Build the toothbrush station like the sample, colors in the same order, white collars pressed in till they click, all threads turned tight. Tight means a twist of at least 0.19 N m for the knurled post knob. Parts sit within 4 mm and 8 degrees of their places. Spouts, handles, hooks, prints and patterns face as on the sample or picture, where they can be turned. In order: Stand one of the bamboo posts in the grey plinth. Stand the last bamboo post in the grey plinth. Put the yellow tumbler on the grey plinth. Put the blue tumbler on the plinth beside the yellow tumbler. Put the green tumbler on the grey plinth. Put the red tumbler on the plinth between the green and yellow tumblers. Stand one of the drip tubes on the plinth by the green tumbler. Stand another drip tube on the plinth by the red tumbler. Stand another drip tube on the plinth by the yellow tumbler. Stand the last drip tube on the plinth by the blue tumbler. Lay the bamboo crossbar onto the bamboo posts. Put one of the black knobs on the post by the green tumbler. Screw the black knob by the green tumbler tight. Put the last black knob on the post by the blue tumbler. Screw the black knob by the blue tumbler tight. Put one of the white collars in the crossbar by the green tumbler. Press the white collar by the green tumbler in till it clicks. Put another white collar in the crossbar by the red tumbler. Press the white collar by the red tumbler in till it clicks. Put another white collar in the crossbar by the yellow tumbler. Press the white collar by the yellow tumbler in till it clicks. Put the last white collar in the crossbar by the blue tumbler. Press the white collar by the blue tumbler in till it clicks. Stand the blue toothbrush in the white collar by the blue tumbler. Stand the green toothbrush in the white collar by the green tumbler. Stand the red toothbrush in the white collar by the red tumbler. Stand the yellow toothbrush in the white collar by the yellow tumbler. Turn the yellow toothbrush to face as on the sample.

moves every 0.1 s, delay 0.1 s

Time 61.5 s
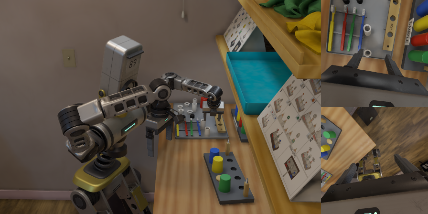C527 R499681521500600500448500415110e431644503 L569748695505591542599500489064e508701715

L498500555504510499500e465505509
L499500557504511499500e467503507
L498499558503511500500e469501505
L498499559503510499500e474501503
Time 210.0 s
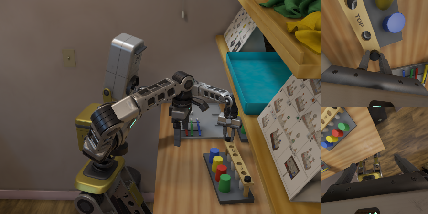C527 R518681538500600500471500404110e458644503 L583749639499600500424500565027e535700692

L500500500500556500500
Re500501500 L500500500500556499500e499497501
L500500500499556499500
L500500500499556500500
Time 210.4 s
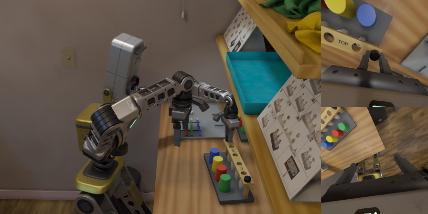C527 R518681538500600500471500404110e458644503 L583749639500600500496500600027e535700692

L500500500500556500500
L500500500500557500500
L500500500499557500500
L500500500500556500500
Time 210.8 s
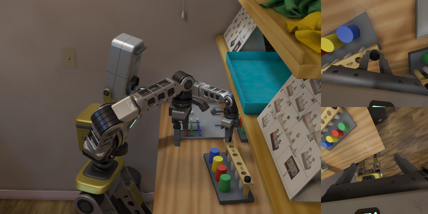C527 R518681538500600500471500404110e458644503 L583749639500600500570500571028e535700692

L500500500500555499506
L500500500500550499500
L500500500500542500500
L500500500500526500500
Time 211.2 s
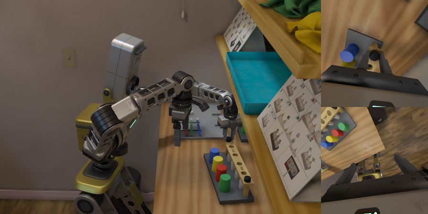C527 R518681538500600500471500404110e458644503 L583749639500600499600500509027e535700693

hold
hold
hold
Re500501500 L500500500500512500504e500496501
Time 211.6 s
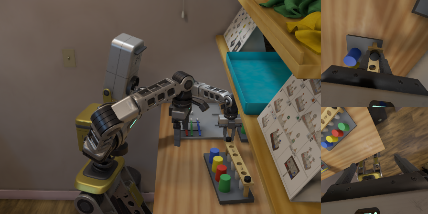C527 R518681538500600500471500404110e458644503 L583749639500600499600500501027e535701693

L500500500500524500500
L500500500500536499500
L500500500500544499500
L500500500500543500500
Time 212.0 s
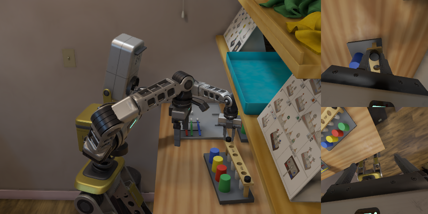C527 R518681538500600500471500404110e458644503 L583749639501600499591499458028e534700693

L500500500500536500504
L499500499500523500500
hold
hold
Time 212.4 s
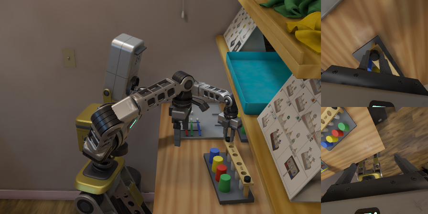C527 R518681538500600500471500404110e458644503 L583749639500600499572499430027e534700693

L500500500
hold
hold
L500500500500501500515
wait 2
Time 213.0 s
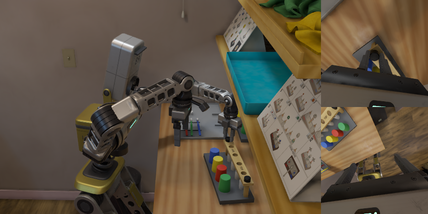C527 R518681538500600500471500404110e458644503 L583749639500600499571499430042e534700693

hold
L500497501
L499491503
L498487507
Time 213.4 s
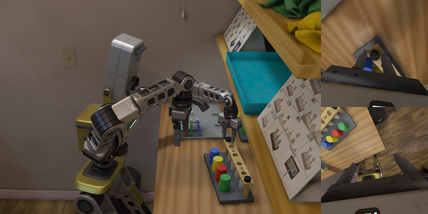C527 R518681538500600500471500404110e458644503 L583748639500600499571499430042e534699693

L496487513501499499500
L493490523501498499506
L489492535501496499500
L485496545501495499500
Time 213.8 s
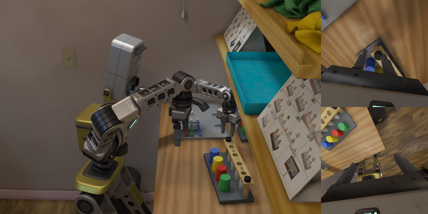C527 R518681538500600500471500404110e458644503 L581743647501600500572499431048e529698700

L481501551502495499500
L479505554502495499500
L478507554502495499500
L477508554502495499500
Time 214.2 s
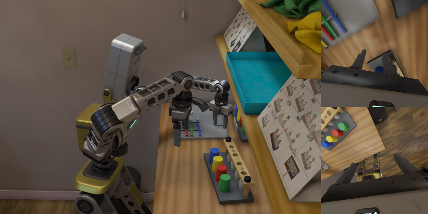C527 R518681538500600500471500404110e458644503 L574743669503600502577499437048e514699714

L477508553503495499500
L478508553503495499500
L479508553502494499500
L478508554502494499500
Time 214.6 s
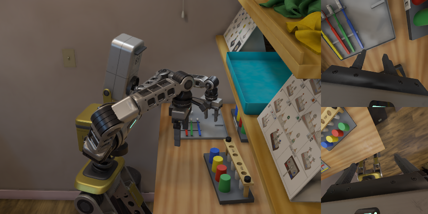C527 R518681538500600500471500404110e458644503 L565747692505600506582499443048e497700724

L479507554502495499500e462502511
L479508554503495499500e466503508
L480508554503495499500e469502506
L480508555502494499500e472500504
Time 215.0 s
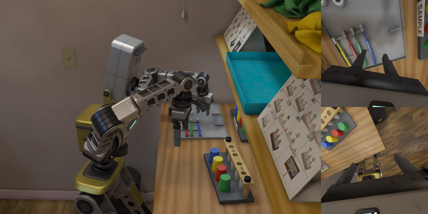C527 R518681538500600500471500404110e458645503 L557750716506599510586499449048e482700728

L480510555502494499500e476500502
L481512554503495499500e480500501
L482514553503495499500e484500501
L483516549502495499500e489500500
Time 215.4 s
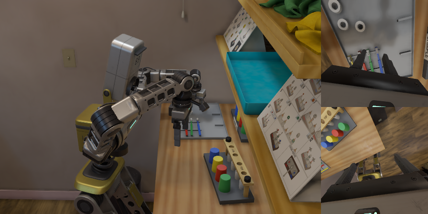C527 R518681538500600500471500404110e458644503 L550755739507599513590499456048e473700729

L485520541502496499500e494500501
L490522529502497500500e497500500
L495520516e501500501
L498514506e501501501
